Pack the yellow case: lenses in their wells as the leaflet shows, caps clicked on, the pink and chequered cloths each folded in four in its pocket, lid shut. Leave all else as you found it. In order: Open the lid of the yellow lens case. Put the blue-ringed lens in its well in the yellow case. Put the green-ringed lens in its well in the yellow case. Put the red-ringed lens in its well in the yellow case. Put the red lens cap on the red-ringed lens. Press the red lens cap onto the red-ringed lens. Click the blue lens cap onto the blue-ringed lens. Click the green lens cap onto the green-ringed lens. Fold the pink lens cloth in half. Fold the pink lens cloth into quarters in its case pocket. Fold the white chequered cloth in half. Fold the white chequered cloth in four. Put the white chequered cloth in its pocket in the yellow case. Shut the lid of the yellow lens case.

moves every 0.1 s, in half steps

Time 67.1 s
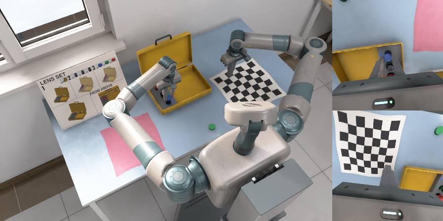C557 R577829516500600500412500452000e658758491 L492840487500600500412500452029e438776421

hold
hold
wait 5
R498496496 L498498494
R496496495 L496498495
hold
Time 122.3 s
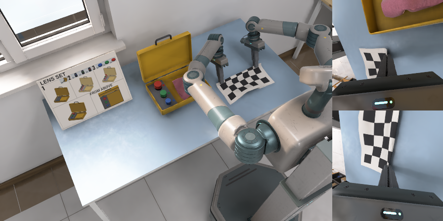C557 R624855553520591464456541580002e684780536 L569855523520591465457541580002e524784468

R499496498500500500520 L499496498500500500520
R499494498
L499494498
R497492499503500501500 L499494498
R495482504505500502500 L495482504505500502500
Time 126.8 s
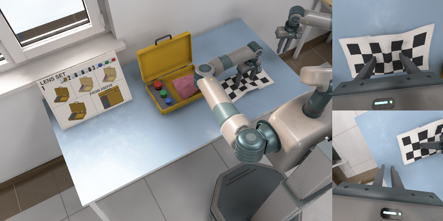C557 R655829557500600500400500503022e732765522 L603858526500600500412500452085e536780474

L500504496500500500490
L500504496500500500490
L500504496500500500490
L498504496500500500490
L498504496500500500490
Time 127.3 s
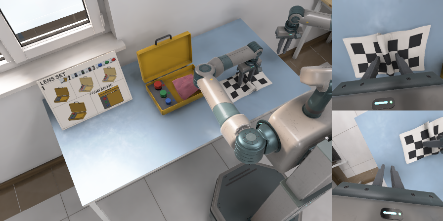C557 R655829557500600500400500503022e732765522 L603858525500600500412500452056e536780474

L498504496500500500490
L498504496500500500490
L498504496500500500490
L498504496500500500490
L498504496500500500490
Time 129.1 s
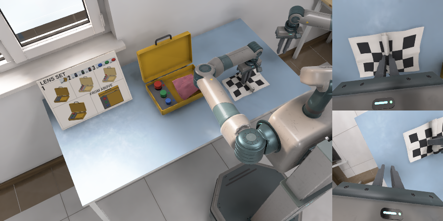C557 R655829557500600500400500503022e732765522 L603858525500600500412500452010e536780474

L499472498
L499450498
L499434498
L498432496
L499438498e500460504
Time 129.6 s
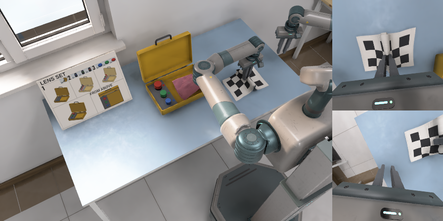C557 R655829557500600500400500503022e732765522 L603847526500600501412500452009e534775475

L499458498
hold
hold
hold
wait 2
L499512498
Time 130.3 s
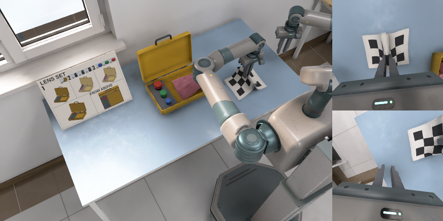C557 R655829557500600500400500503022e732765522 L603843526500600500412500452009e534771475

L499528498
L499542498
L499544498
L499544498
L499544498
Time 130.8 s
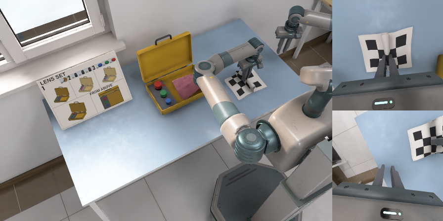C557 R655829557500600500400500503022e732765522 L603852526500600500412500452009e535776475

L498540496
L498534496
L498522496
hold
hold
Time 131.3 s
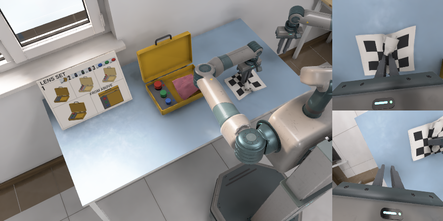C557 R655829557500600500400500503022e732765522 L603857526500600500412500452010e535780474

hold
hold
L498508496500500500514
L500508496
hold
hold
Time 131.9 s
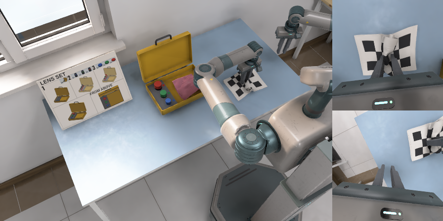C557 R655829557500600500400500503022e732765522 L603857526500600500412500452023e536780474

hold
L499508494499500498490
L501508493499500498490
L499508494499500498493
L500508496500500500493
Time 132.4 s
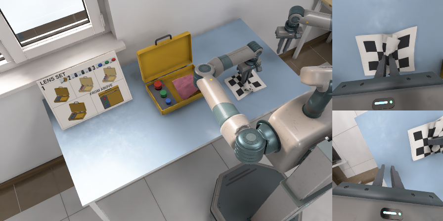C557 R655829557500600500400500503022e732765522 L603857525500600500412500452010e535780474

L500508496500500500495
L500508496500500500495
L500508496500500500495
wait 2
L500492496
L498476496
L499454498
L498436501e498458505
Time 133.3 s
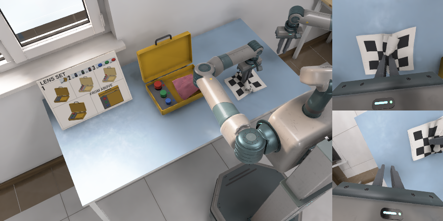C557 R655829557500600500400500503022e732765522 L603854525500600500412500452009e535779474

L497432499
L497438499
L499458498
hold
hold
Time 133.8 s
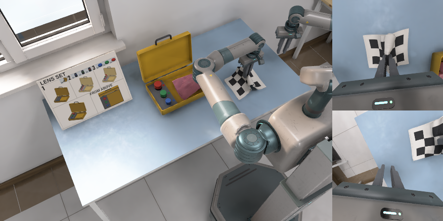C557 R655829557500600500400500503022e732765522 L603843526500600500412500452009e534771475

hold
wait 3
L499514498
L499530498
L499542498
L499544498
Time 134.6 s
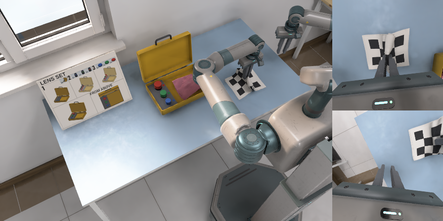C557 R655829557500600500400500503022e732765522 L603848526500600500412500452009e535775475

L499544498
L500544496
L500542496
L498536496
L499524498
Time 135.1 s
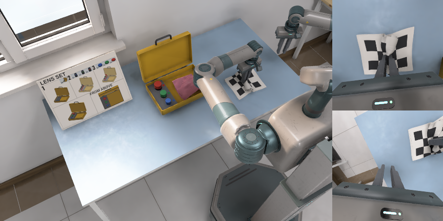C557 R655829557500600500400500503022e732765522 L603857526500600500412500452009e535780474

hold
hold
hold
L498510496500500500540
L500510496500500500540
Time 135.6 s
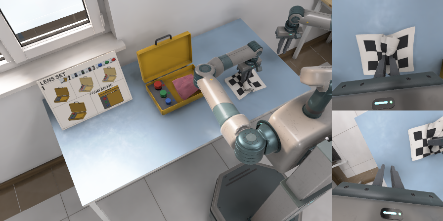C557 R655829557500600500400500503022e732765522 L603857526500600500412500452027e536780474

L499510494500500500540
L499510494500500500540
L498510496500500500540
hold
L497508497499500498500
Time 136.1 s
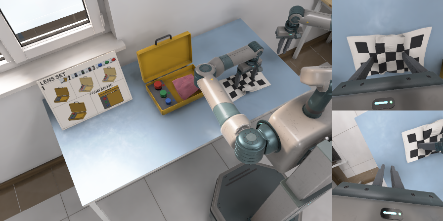C557 R655829557500600500400500503022e732765522 L603857526499600500412499452106e536780474

hold
L498508496
hold
hold
L498492496
L497474497
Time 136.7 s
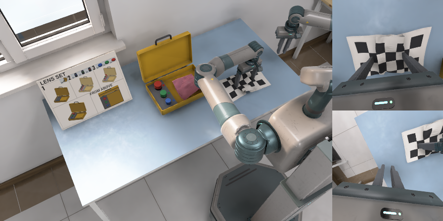C557 R655829557500600500400500503022e732765522 L603857525499600499412499452106e536780474

L497452499e493468503
L499436498e493460503
L499432498
L499440498
L499460498
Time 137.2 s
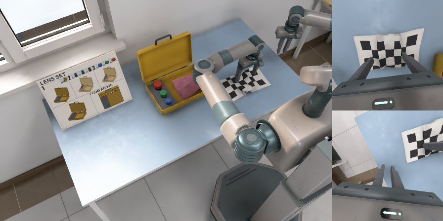C557 R655829557500600500400500503022e732765522 L603845526500600500412500452106e534772475

L499478498
hold
hold
hold
R482506484500520500540 L488500492500520500469
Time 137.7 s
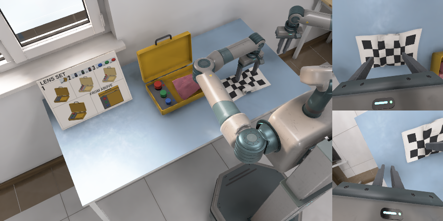C557 R655829557500600500400500503022e732765522 L603843526500600500412500452106e534772475

R466516471500540500540 L476500484500540500500
R452524460500556500540 L467500479500554500500
R448526460500560500520e470508517 L464498477500558500500
R449526457500562500500 L464498477500560500500
R451526458500562500500 L465498476500560500500
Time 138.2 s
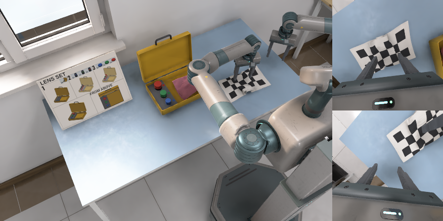C557 R646834550500600500408500539075e727766525 L597843522500600500401500487075e527771472

R449526457500562500500 L464498478500560500500e468494486
R449526459500562500500 L464498478500558500500e470492487
R449526457500562500500 L464498478500558500500e467492484
R451524458501560502500 L464498478500558500500
R455524461501558502500 L464498478500558500500
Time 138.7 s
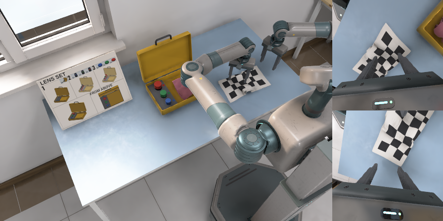C557 R635840541500600500435500576075e719770529 L589843518501600500405501531075e520770469

R458522464500550500500 L464498478500560500500
R472514475500534500500 L466498478500560500500
L464498478500560500500
L464498478500558500500
L466498478501558502500
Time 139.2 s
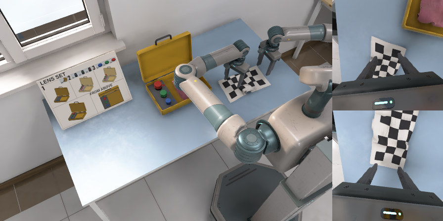C557 R629843537500600500455500589075e714772530 L582843514501600500428501569075e512770464

L466498478501558502500
L467498479500554500500e472492482
L476498484500538500500
hold
R499498498
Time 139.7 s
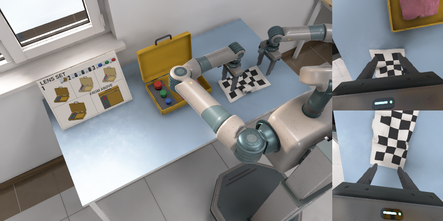C557 R629843537500600500455500589075e714772530 L576843510500600500455500589075e507768461

hold
hold
R499520498 L498522496
R497542499 L498544496
R499558498500502500500 L498560496
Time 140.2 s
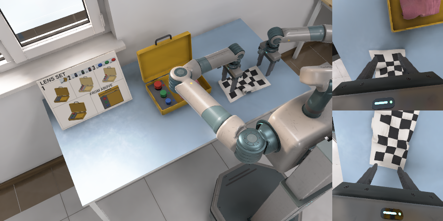C557 R629846537500600500455500589075e714774530 L576846510500600500455500589075e507770461

R497556499 L499556498
R498546496 L499546498
R498534496 L499534498
R500524496 L499524498
R499518498 L501520497
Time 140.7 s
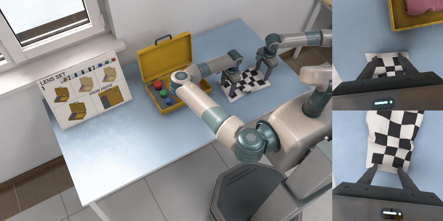C557 R629856537500600500456500590075e713779530 L576856510500600500455500589075e508777460

R499512498 L501514497
L499506498
hold
hold
R508502503 L491504493
R516502506 L482504488
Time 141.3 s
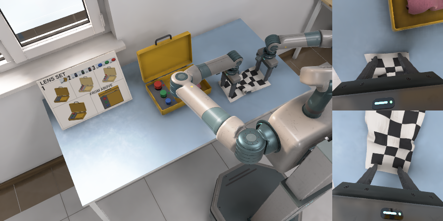C557 R630858537500600500455500589075e714780529 L575857510500600500455500589075e507777460

R524502511 L474504485
R526502510 L473504483
R520502506 L479504487
hold
hold
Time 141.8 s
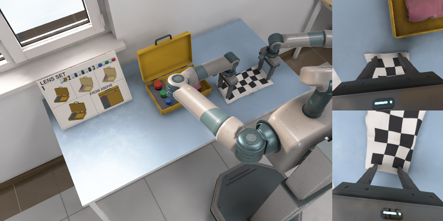C557 R633858539500600500455500590075e717779528 L572857508500600500455500589075e504777457

hold
hold
R502486499 L497486497500500500519
R504466498 L499468498e500474504
R507438501500496500500e507466501 L505442502500496500500e501464508
R515420500500490500500 L515426504500488500500e507456512
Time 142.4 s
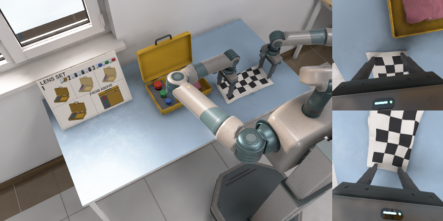C557 R634851540500600500454500589075e718777528 L572852509500600500454500589094e504774458

R525424502500474500500 L523436507500472500500
R535442505500458500500 L527456512500456500500
R541458508500446500500 L533476516500444500500
R548464510500442500500 L537482519500440500500
R554464509499440498500 L538486518500440500500
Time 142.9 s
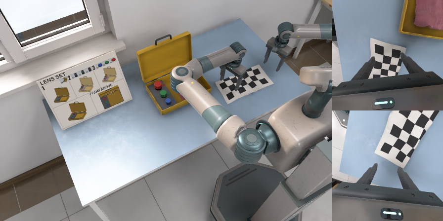C557 R643840541500600500428500569075e725770526 L578844512500600500426500567094e509770462

R556462508500440500500 L538486518500440500500
R552464510502440499500 L539486520500440500500
R547468508502442499500 L539486520500440500500e542496525
R545470509499442498500 L541486519500440500500e541496524
R547468508499442498500 L541488519500440500500e543494525
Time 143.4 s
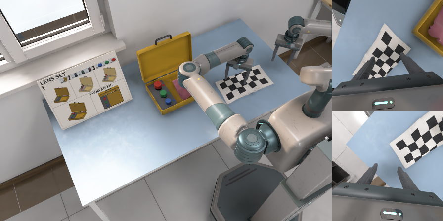C557 R654833544500600500405500531075e735766520 L587841517500600500404500528094e517769467

R545468509500444500500 L539488520500440500500
R542472506500450500500 L541488519500440500500
R529480502500466500500 L539486520502440499500
L541486519502440499500
L538488518502442499500
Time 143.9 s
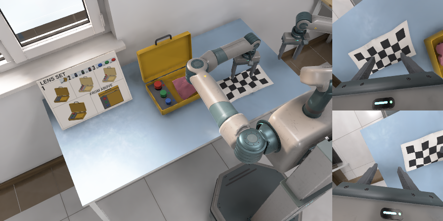C557 R661829545500600500400500503075e741765516 L596839522500600500401500483094e526768472

L536490517500442500500
L531500515500452500500
R499498498 L524508511500464500500
hold
L505504502
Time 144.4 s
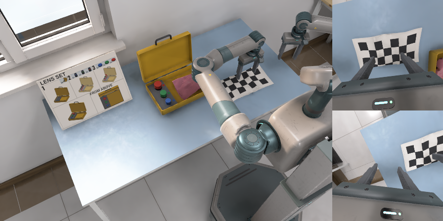C557 R661829545500600500400500503075e740765516 L602839525500600499410500456094e533770475

hold
hold
hold
L501526497e504512500
L503556497e509528500
L502576495
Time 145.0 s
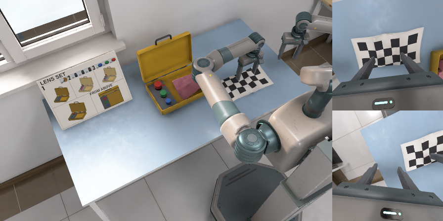C557 R661829545500600500400500503075e740764516 L602843525500600500410500456094e533771475

L501574497
L499558498
L499544498
L498530496
L500524496
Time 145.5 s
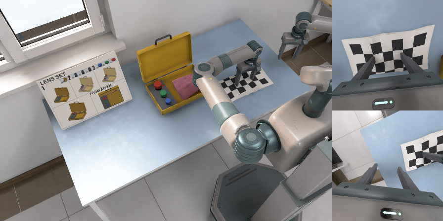C557 R661829545500600500400500503075e740764516 L602856525500600499410500456094e534779474

L499516498
hold
L499504498
hold
hold
L498504496500500500490
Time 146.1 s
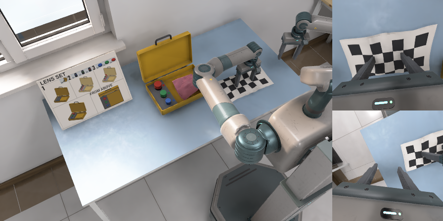C557 R661829545500600500400500503075e740764516 L602858525500600500410500456094e535780474

L500504496500500500490
L500504496500500500490
L500504496500500500490
L500504496500500500490
L498504496500500500490
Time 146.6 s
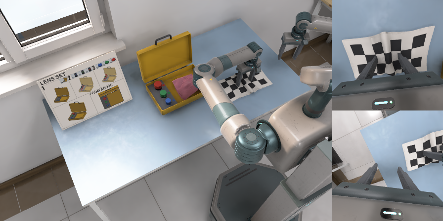C557 R661829545500600500400500503075e740764516 L603858525500600500410500456075e535780474

L498504496500500500490
L498504496500500500490
L498504496500500500490
L498504496500500500490
L498504496500498500490
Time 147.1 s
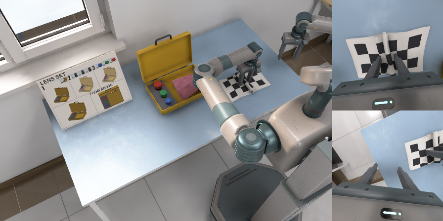C557 R661829545500600500400500503075e740764516 L603858525500600500410500456046e535780474

L498504496500498500490
L498504496500500500490
L498504496500500500490
L498504496500500500490
L498504496500500500490
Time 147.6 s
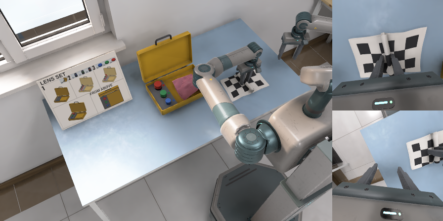C557 R661829545500600500400500503075e740764516 L603858525500600500411500455027e535780474

L498504496500500500490
L498504496500500500491
L498504496500500500491
L498504496500500500494
L498504496500500500494
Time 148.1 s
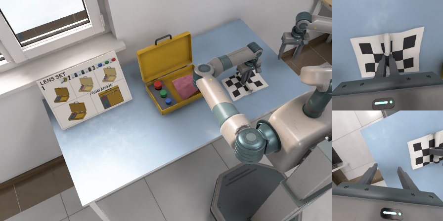C557 R661829545500600500400500503075e740764516 L603858525500600501410500455010e535780474

L497504497498500501495
L497504497498500501495
L498504496498500501495
L498502494
L497488497
L497472497
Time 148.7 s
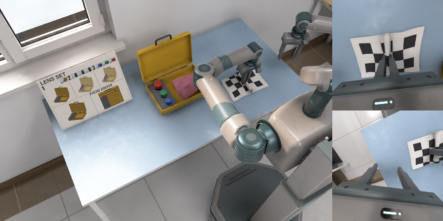C557 R661829545500600500400500503075e740764516 L603857524500600500410500456010e535780474

L497450499
L499436498
L499432498e494458502
L498438496
L499458498
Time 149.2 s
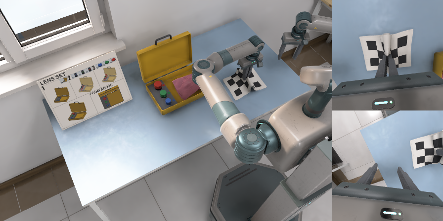C557 R661829545500600500400500503075e740764516 L602846525500600500410500455007e533772475

hold
hold
hold
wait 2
L498480496
L498462496
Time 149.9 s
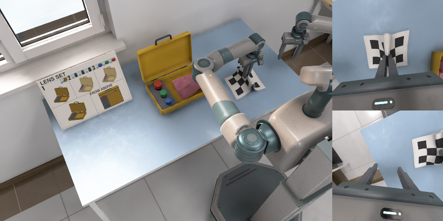C557 R661829545500600500400500503075e740764516 L602843525500600500410500456007e534771475

L499436498
L499422498
L501410497
L500406496
L498404496e502442499
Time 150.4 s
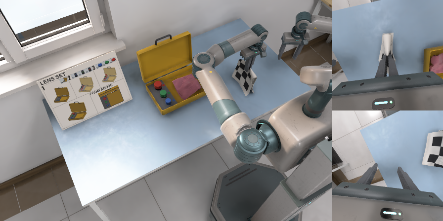C557 R661829545500600500400500503075e740764516 L602827525500600500410500455007e533762475

L497404497e504438498
L484406498
L467414499
L435434502500498500500
L408458505
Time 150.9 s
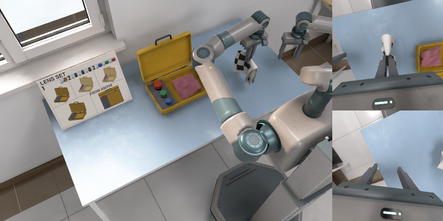C557 R661829545500600500400500503075e740765516 L598808525500600500411500455007e530750473

L391480504
L384492505500498500500
L384500505
L384502505500498500500
L382502505e441502465
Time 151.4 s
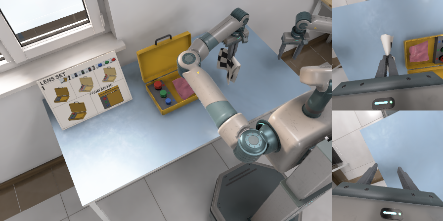C557 R661829545500600500400500503075e741765516 L573806527500600500411500454007e515751466

L382500505500498500500
L382500505501498502500
L387500506
L395500504501498502500
L406500504
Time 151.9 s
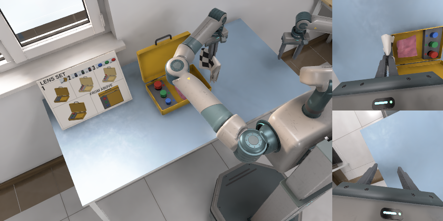C557 R661829545500600500400500503075e741765516 L548806529500600500412500453007e503751457

L425498502
L442498501
L465498500
hold
hold
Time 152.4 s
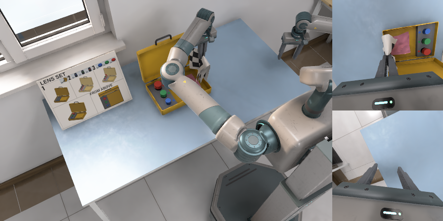C557 R661829545500600500400500503075e741765516 L537806529500600500412500453007e499752454

hold
hold
hold
hold
hold
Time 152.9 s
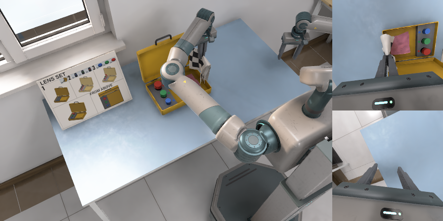C557 R661829545500600500400500503075e741765516 L537806529500600500412500453007e499752454

L501520497
L501540497
L490560491502500495500e484534489
Re495492504 L476562484504500489500
L462562477507500486500
